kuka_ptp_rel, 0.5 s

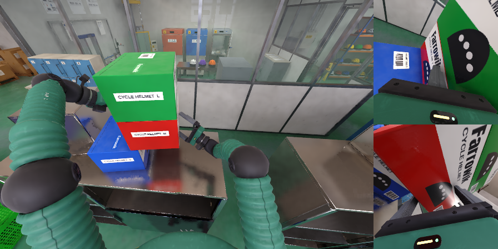R joints -10 43 -6 102 -47 -87 -49, 647 52 1498, 52 80 30, 1 -35 94, 110. L joints 18 26 -16 58 -129 -81 139, 630 299 1603, 56 -46 -69, -27 -89 38, 0. Torso joints 951. Base. Head 0 41. Camera 123 3 1946, 75 0 -66, 0 -100 0

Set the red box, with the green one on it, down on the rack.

R: PTP_REL {A1 -2.26, A2 -9.47, A3 -8.29, A4 -1.09, A5 -15.93, A6 13.12, A7 4.58}
L: PTP_REL {A1 0.11, A2 0.46, A3 -0.03, A4 -1.21, A5 0.06, A6 -0.54, A7 0.58}
